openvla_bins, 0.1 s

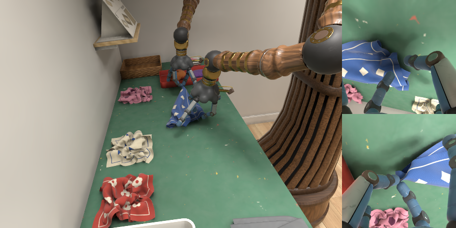R 64 -173 1340, 4 85 53, -72 39 -58, 0, tips 0 -12 175, 116 0 177, 0 7 173, -116 0 177. L 136 -8 1082, -12 70 70, 69 56 -45, 35, tips 0 27 179, 146 0 157, 0 -27 179, -146 0 158. Base. Camera 644, -10 -84 -52

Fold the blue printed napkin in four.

128 128 128 128 128 128 0 128 128 128 128 128 128 128 128 128 128 128 128 125 127 137 130 128 130 45 128 128 128 128 128 128 128 128 128 128 128 128 128 128 128
